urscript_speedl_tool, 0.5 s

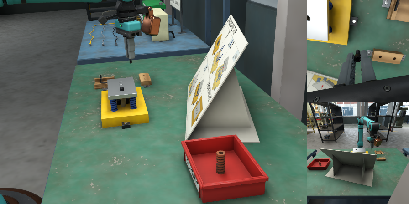R -101 321 1224, 0 100 0, -49 0 87, 12. Camera 465, -2 38 92, 100 6 0

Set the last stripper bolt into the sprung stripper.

speedl(in_tool([0.101, -0.094, 0.005, 0.00, 0.01, -0.70]), a=5)
rq_move(254)
